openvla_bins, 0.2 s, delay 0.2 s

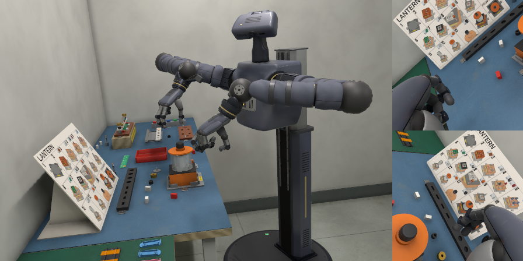R -95 -31 1391, 7 96 26, -79 21 -57, 69, tips 14 5 124, 24 88 125, 6 89 125, -10 40 64, -21 39 57. L 50 72 1111, 9 96 26, 100 -8 -3, 30, tips 16 -16 107, 16 -78 107, 6 -44 74, -10 -41 66, -21 -39 60. Base. Camera 555, -9 -96 -26

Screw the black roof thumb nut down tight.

120 121 146 128 124 126 185 128 128 128 128 128 128 128 128 128 128 128 128 128 128 128 128 128 128 128 128 128 78 128 128 128 128 128 128 128 128 128 128 128 128 128 128 128 128 128 128
